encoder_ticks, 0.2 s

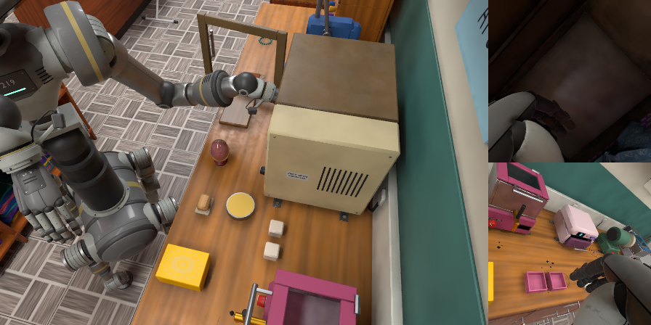R joints 109 23 -83 115 -111 97 -90, 495 20 1199, 0 0 -100, 100 0 0, 81, tips 13 -10 103, 18 89 104, 3 90 105, -11 90 102, -24 88 86. L joints -6 25 54 104 18 -42 9, 373 690 991, 38 44 -81, -54 -61 -58, 44, tips 13 -11 104, 18 -68 105, 3 -68 105, -11 -68 102, -23 -70 92. Torso joints 284. Camera 900 169 1727, -51 29 -81, 52 85 -2
3290,2310,1100,3360,786,3148,1021,81,13,-10,103,18,89,104,3,90,105,-11,90,102,-24,88,86,1977,2334,2659,3230,2248,1565,2149,44,13,-11,104,18,-68,105,3,-68,105,-11,-68,102,-23,-70,92,284

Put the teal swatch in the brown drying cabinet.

3290,2311,1101,3361,786,3148,1021,81,13,-10,103,18,89,104,3,90,105,-11,90,102,-24,88,86,1914,2275,2695,3348,2260,1529,2157,45,13,-11,104,18,-68,105,4,-67,105,-11,-67,102,-23,-70,92,284
